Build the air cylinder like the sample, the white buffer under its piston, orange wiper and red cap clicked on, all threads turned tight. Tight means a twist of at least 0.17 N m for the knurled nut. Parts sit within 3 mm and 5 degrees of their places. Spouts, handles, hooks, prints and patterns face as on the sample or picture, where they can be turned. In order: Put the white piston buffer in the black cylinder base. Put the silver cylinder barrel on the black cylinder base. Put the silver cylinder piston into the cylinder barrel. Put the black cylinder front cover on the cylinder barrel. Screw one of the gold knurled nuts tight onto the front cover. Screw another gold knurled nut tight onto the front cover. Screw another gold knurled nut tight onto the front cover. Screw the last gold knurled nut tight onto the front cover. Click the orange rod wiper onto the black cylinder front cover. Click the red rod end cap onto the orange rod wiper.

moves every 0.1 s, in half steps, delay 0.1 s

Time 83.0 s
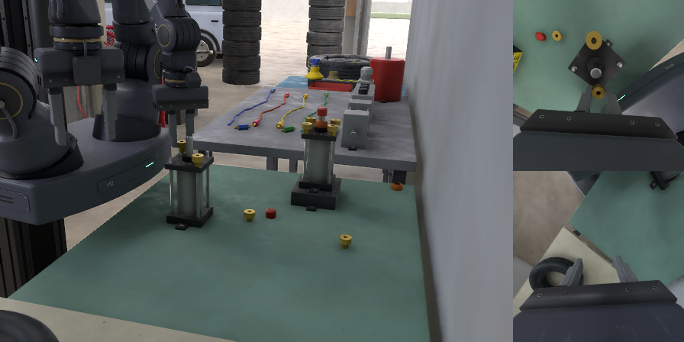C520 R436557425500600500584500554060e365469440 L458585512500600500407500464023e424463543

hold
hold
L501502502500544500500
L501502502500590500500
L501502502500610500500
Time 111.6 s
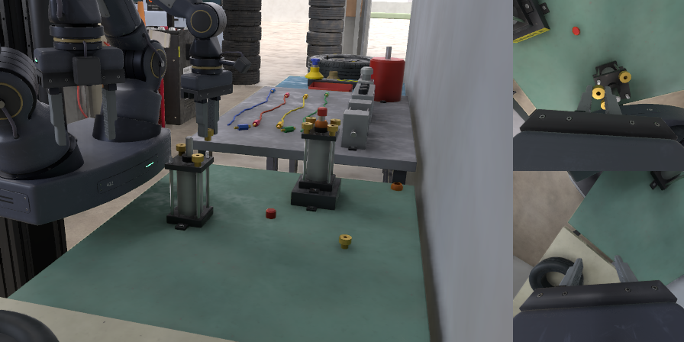C520 R436557425500600500584500554060e365469440 L472577508500600500441500419021e409474521

hold
hold
L499512503
L499524503
L501526502
L499520503
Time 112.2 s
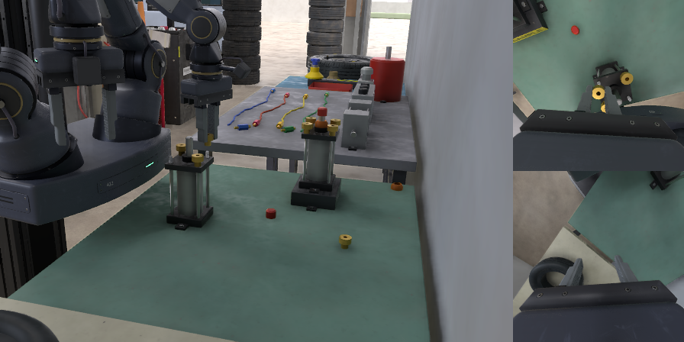C520 R436557425500600500584500554060e365469440 L472580508500600500441500419021e410475519

L499518503
L499516503
L499516503
L499514503
L499508503
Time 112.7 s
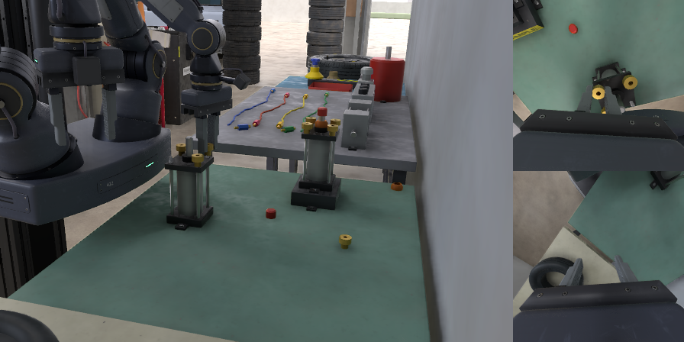C520 R436557425500600500584500554060e365469440 L472585508500600500441500419021e413476517

L501502502
hold
hold
L501502502500544500500
L501502502500588500500
L499502503500610500500
